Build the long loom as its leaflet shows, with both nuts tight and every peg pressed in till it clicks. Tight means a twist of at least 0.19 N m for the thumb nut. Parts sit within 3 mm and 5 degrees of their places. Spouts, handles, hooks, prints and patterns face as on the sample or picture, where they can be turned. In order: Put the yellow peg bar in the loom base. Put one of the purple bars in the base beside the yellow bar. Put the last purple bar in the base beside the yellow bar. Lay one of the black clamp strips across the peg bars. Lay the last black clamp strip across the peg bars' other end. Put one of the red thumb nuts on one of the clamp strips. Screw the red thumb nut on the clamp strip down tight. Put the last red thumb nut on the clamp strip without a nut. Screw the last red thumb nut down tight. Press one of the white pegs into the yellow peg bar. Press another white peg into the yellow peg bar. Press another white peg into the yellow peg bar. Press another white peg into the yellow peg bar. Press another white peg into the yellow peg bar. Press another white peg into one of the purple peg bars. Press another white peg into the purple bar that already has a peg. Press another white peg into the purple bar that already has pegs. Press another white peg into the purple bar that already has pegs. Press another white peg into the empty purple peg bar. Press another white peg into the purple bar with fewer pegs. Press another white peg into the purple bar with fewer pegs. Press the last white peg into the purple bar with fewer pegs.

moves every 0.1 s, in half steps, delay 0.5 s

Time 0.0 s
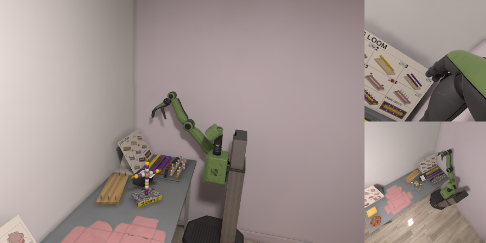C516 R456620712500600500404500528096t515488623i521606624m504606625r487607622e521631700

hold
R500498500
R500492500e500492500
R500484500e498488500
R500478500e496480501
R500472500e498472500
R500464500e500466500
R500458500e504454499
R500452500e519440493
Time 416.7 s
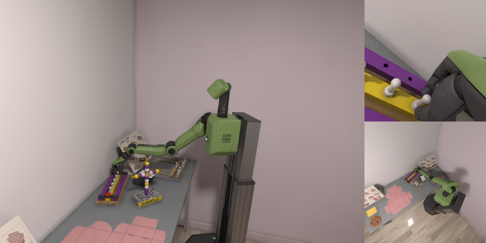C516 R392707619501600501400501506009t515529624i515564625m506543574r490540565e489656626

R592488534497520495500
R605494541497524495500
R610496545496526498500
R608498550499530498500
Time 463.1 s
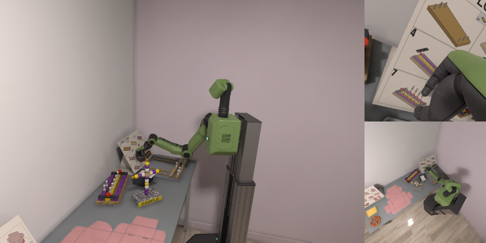C516 R429697661500600500415500552010t515529624i515565625m506544574r490540566e521671654

B499500454
B499500464
R500498498 B499500475
R498500498 B499500486
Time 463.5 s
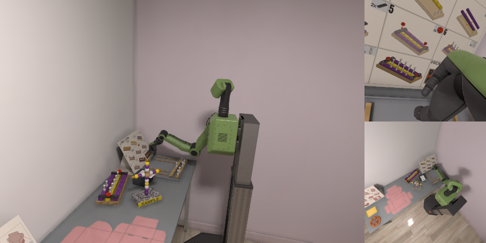C516 R451697693500600500428500570010t515529624i515565625m506544574r490540566e538671665

hold
R498500500
hold
hold
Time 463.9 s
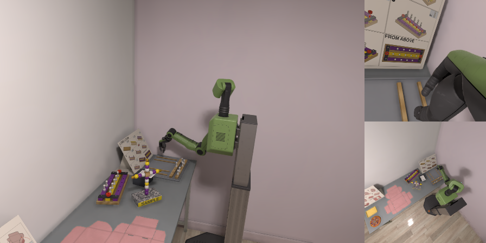C516 R468697711500600500439500579010t515529624i515565625m506544574r490540566e551671671

hold
E505500
E524500
E555500
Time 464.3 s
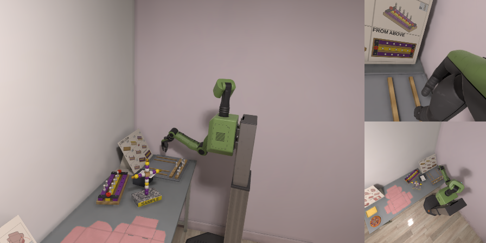C516 R471697713500600500441500581010t515529624i515565625m506544574r490540566e553671671

E589500
E615500
E630500
E630500
E615500
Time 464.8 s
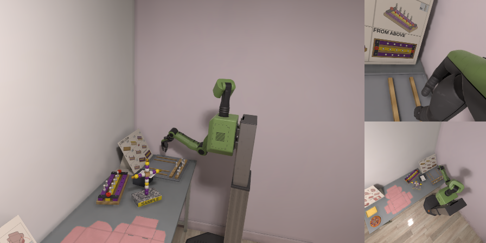C516 R471697713500600500441500581010t515529624i515565625m506544574r490540566e553671671

E587500
E551500
hold
hold
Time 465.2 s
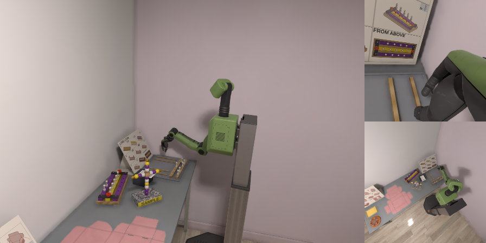C516 R471697713500600500441500581010t515529624i515565625m506544574r490540566e553671671

hold
hold
hold
hold
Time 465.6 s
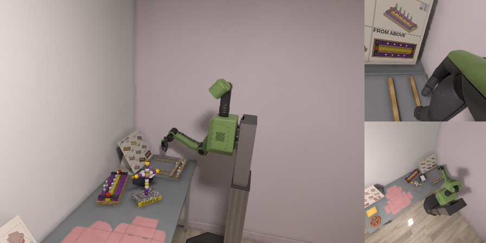C516 R471697713500600500441500581010t515529624i515565625m506544574r490540566e553671671

R513502494500502500500
R530504488
R553506481502504499500
R572508474502506499500
R589512468502508499500
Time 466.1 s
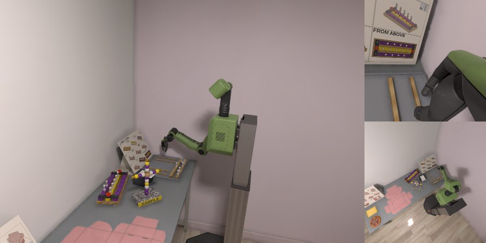C516 R471697713500600500441500581010t515529624i515565625m506544574r490540566e553671671

R598514463502508499500
R601514462503506496500
R598514463502506495500
R583514469
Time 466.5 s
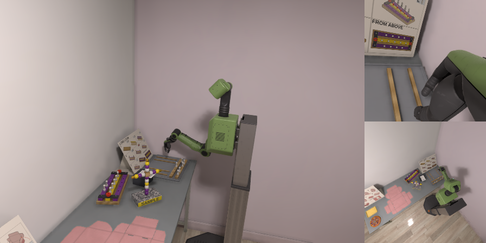C516 R480698710500600501443499582010t515529624i515565625m506544574r490540566e559673671

R564512476500504496500
R542514482
R525516488499498498500
R513510494
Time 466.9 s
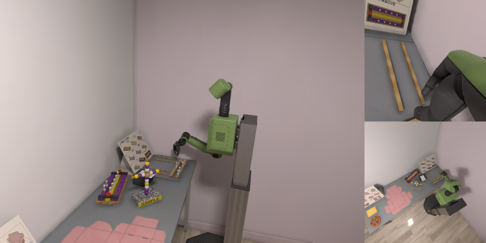C516 R498700703501600503447498585010t515529624i515565625m506544574r490540566e581676670

hold
hold
hold
hold
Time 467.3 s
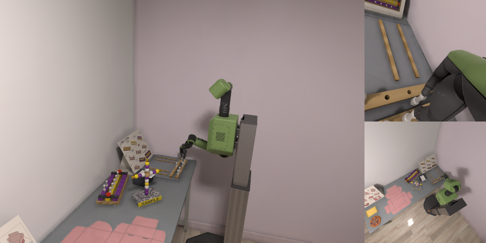C516 R514703698504600503449499586010t515529624i515565625m506544574r490540566e596673671

hold
hold
hold
R506514495499494498500
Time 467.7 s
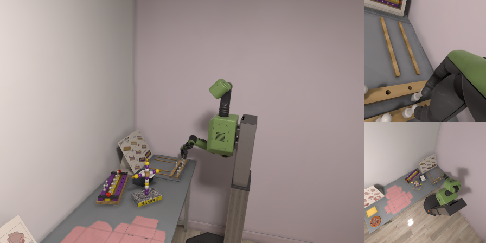C516 R515704697504600503449499586010t515529624i515565625m506544574r490540566e599673671

R513528489499490498500t500504500i500496500
R510534493500488500500t500505500
R503534496500490500500i500495500
R499524498500494500500t500504500i501495500
Rt500504500i501495500
Rt500504500i501495500
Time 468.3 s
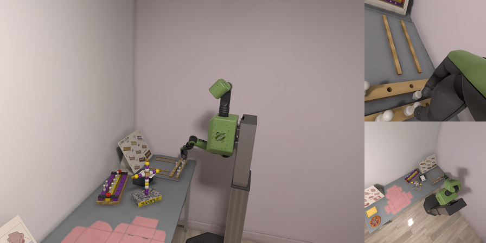C516 R516706696505600503446500584010t515529624i515565625m506544574r490540566e600673670

Ri499500500
Rt500504498i500495498m500500499
Rt500508497i501491496m500500497r500500498
Rt501510496i502487495r500500497
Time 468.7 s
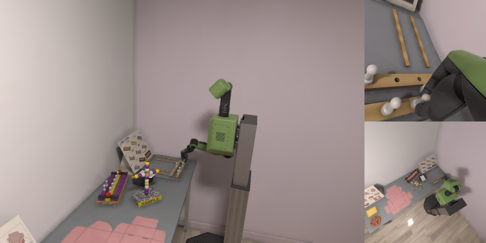C516 R517712696504600503441500581001t515535624i516559626m506544574r490540566e603673668

Ri502489496m500500497
R502498499t501509497i501492497m500500497r500500497
R502486499500504500500t501505499i501495499m500500497r500500497
R500472500500508500500t500503499i500496499m500500497
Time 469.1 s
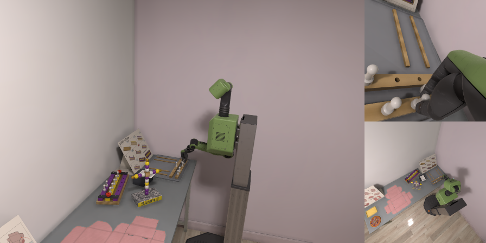C516 R517712696504600503441500581000t515536624i516558626m506544574r490540566e603673668

R497458499500510500500i501496499m500500497r500501498
R497450499500514500500t500504499
R488450508501514502500
R473454518501512502500
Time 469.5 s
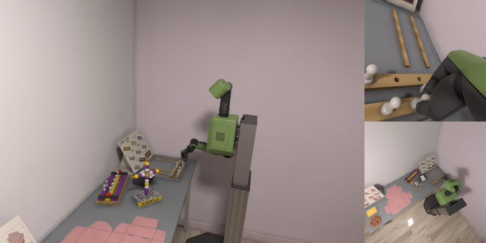C516 R517712696504600503442500581000t515537624i516557625m506544570r490540562e603673668

R445462533501510502500
R423470547499508503500
R409474556499504503500
R405476560499502503500
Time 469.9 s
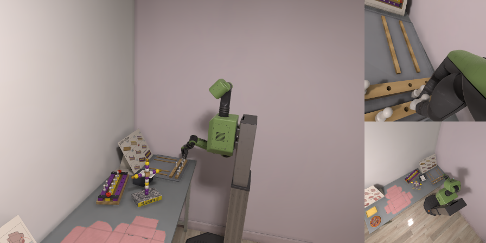C516 R516702696504600503449499586000t515536624i516557625m506544567r490541560e600673670

R410476557497502504500t501506498i501495498r500501499
R423478551497502504500t501507498i501493498m500500499
R442484537t501508497m500500498r500501498
R463490525499500503500t501509497i501491497m500500497r500501498
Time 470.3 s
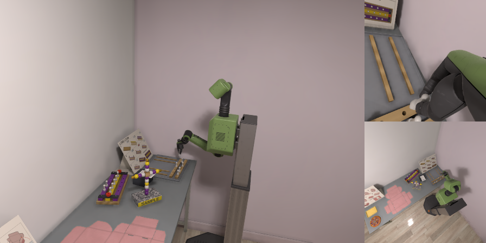C516 R503695704502600503455499589000t515536624i516557625m506544567r490541560e585674673

R484496512t501507498i501492497r500501498
R497498504t500503499i500495498
Rm500500501r500499501
Ri500496499m500500502
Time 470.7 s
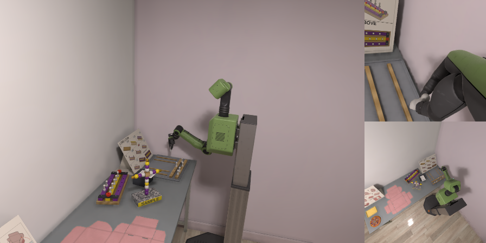C516 R484690716501600500457500590000t515537624i517557625m506544566r490542559e563671676

Rt501505499r500499502
B500500505
B500500516
B501500529
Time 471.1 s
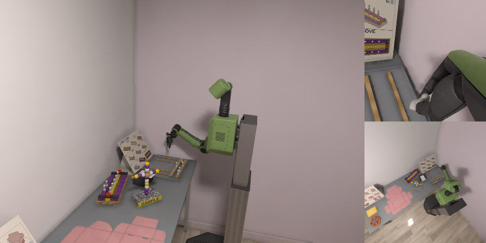C516 R481689718500600500457500590000t515536624i516556625m506544564r490543557e558669677

R496500497 B501500539
B501500548
B501500557
B502500565
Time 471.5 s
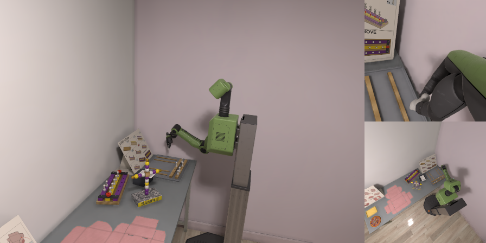C516 R480689717500600500456500590000t515536624i516557626m506544566r490542559e557669677

R499500498 B502500571
B501500574
R498500498500498500500 B501500576
B502500577
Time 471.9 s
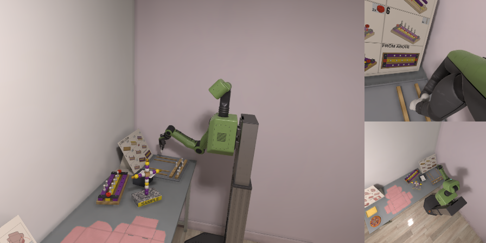C516 R463689703500600500445500583000t515536624i516557626m506544566r490542559e547669673

R500498498500500500500 B502500577
R500500498 B502500573
B502500569
B501500563
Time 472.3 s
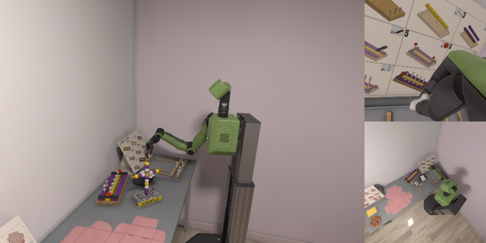C516 R439689675500600500428500569000t515537624i516557626m506544566r490542559e529669664

B501500555
B501500545
R500500502 B501500535
R499500502 B501500525
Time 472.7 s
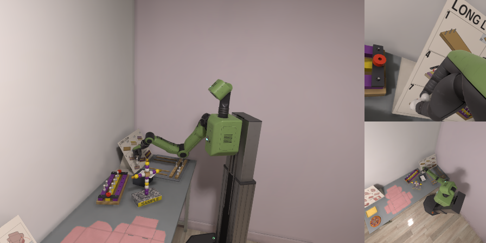C516 R422689640500600500414500550000t515537624i516557626m506544566r490542559e511669650

B501500514
R501500503
hold
hold
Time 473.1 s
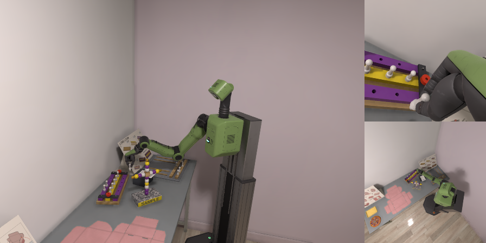C516 R415689614500600500407500536000t515537624i516557626m506544566r490542559e500669637

hold
hold
R500500500500500500500 E499500
E485500
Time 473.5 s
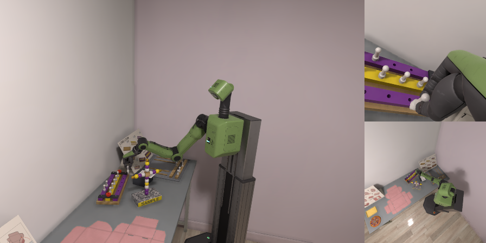C516 R414689608500600500405500533000t515537624i516557626m506544566r490542559e497669633

E457500
E423500
E393500
E374500
E370500
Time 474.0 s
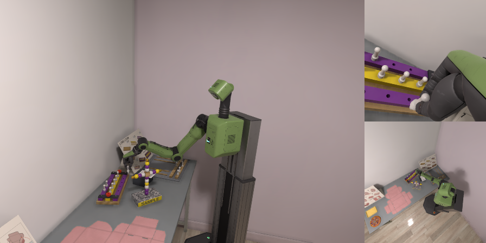C516 R414689609500600500406500533000t515537624i516557626m506544566r490542559e498669634

E382500
E408500
E444500
hold
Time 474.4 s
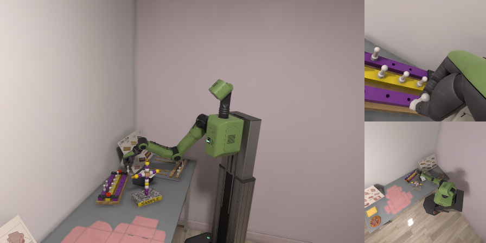C516 R414689609500600500406500533000t515537624i516557626m506544566r490542559e498669634

Rt500504499i501495498m500500501
hold
hold
hold
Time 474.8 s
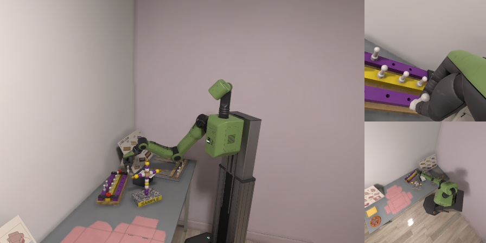C516 R414689609500600500406500533000t515537624i516557626m506544566r490542559e498669634

hold
R487500494500496500500
R468502490502492499500
R443502481503488498500
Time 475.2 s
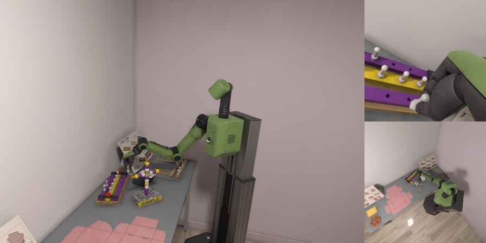C516 R414689609500600500406500533000t515536624i516557625m506544567r490542559e498669634

R423504475503482498500
R408504470504478500500
R403506469504476500500t501506498i501494498m500500499
R413510474503478501500t501507498i501493498r500500499
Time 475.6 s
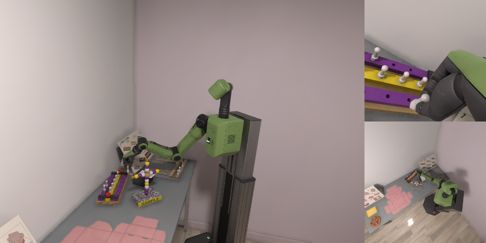C516 R413689608500600500405500532000t515536624i516557625m506544567r490542559e497669633

R432518479504482502500t500508497i501492497m500500498r500501498
R459530488502488503500t501509497i502490497m500500497
R482542495499492503500t501510497r500501498
R494544499
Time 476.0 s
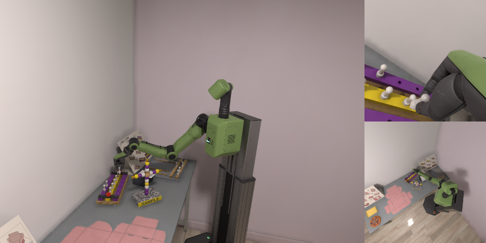C516 R397690603502600503402501519000t515536624i516557625m506544567r490542559e487662623

R498534501t501507498i500493497
R500520500t501503499i500496498m500500501
Rm500500502r500499502
hold
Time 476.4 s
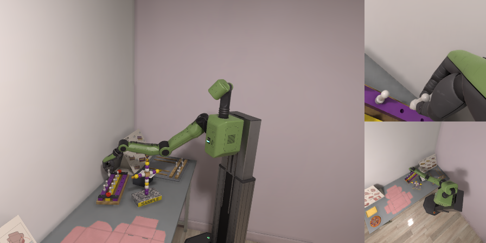C516 R382694599501600505400501506000t515537624i516556625m506545565r490543557e477652615

Ri500496499m500500502r500499502
R501500502
R503504505
R504508507
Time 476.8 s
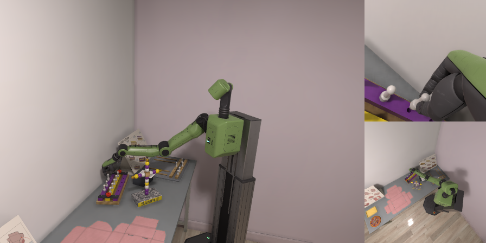C516 R381702598501600505400500504000t515537624i516556625m506544563r490543556e477652614

hold
R501502502500500500500
R500508500
R500512500
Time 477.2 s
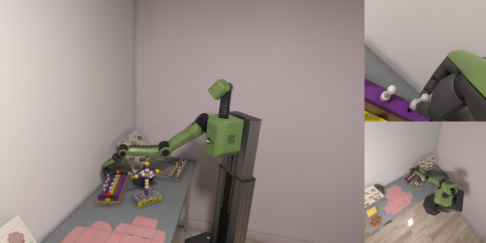C516 R381702599500600505400500504000t515536624i516557625m507544566r490542558e477653614

R502508499
hold
hold
hold
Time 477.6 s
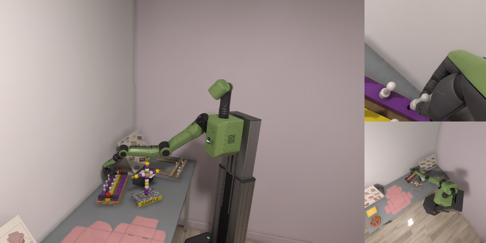C516 R382703599500600505400500505000t515536624i516557625m507544566r490542558e478653614

hold
hold
R499500498
hold
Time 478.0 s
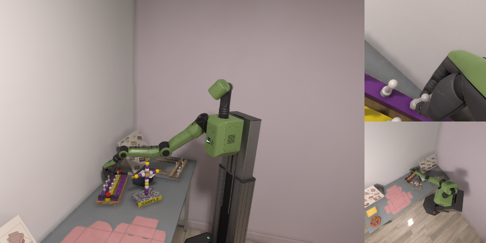C516 R382705599500600505400500505000t515536624i516557625m507544566r490542558e478653614

hold
hold
R502506499
R502510499500498500500
R501518502
